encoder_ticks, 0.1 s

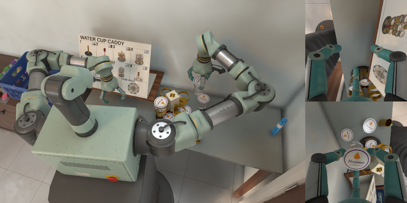R joints 89 63 -79 108 -131 123 56, 454 -362 1064, 1 0 -100, -59 81 -1, 58, tips 0 -37 146, 33 18 146, -31 18 146. L joints 88 29 -97 119 -127 101 79, 405 87 967, 0 0 -100, 94 33 0, 82, tips 0 49 146, 42 -24 146, -43 -25 146. Torso joints 430. Base. Camera -232 -266 1859, 56 13 -82, 12 -99 -7
3057,2769,1146,3274,559,3447,2685,58,0,-37,146,33,18,146,-31,18,146,3045,2373,944,3405,599,3197,2951,82,0,49,146,42,-24,146,-43,-25,146,430,0,0,2048

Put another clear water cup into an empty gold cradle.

3050,2698,1167,3340,557,3469,2788,42,0,-17,139,7,1,134,-6,4,135,3046,2372,944,3405,598,3198,2952,82,0,49,146,42,-24,146,-43,-25,146,430,0,0,2048
